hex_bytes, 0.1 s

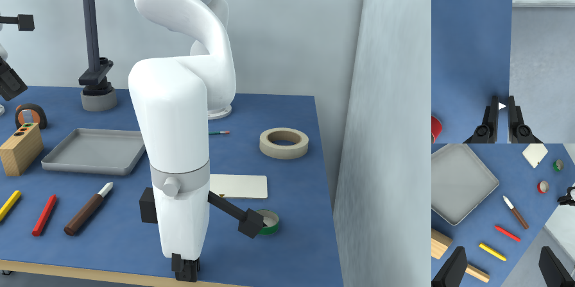R -365 240 677, 50 87 -5, 53 -35 -77, 89. L -51 429 444, 0 100 1, -15 1 -99, 13. Camera 454, -1 46 89, 100 2 0

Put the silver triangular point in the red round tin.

7FF8008008008008000007FA812801800800800D97
